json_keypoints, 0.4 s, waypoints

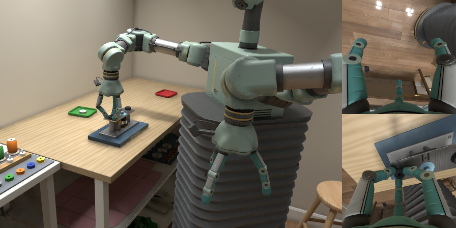R 465 -204 104, 0 0 -100, -100 -5 0, 18, tips 0 -17 146, 15 9 146, -15 8 146. L 280 429 175, 0 0 -100, 0 -100 0, 142, tips 0 82 147, 71 -41 147, -71 -41 147. Base. Camera 599 954 555, -29 -89 -35, -96 29 6
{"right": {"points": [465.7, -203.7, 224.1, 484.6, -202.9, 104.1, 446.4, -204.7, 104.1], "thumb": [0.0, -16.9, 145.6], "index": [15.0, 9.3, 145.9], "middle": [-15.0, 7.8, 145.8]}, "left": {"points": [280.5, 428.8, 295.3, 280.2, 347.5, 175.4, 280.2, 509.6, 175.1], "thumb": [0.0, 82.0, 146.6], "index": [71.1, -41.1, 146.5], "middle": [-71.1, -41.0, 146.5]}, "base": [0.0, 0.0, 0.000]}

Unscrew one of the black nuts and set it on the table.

{"right": {"points": [466.3, -203.9, 225.6, 471.4, -193.8, 105.6, 460.6, -215.0, 105.7], "thumb": [0.0, -6.2, 140.8], "index": [2.5, -0.7, 138.5], "middle": [0.3, 1.2, 137.8]}, "left": {"points": [280.5, 428.8, 295.3, 280.1, 347.5, 175.4, 280.1, 509.6, 175.1]}, "base": [0.1, -0.1, 0.000]}
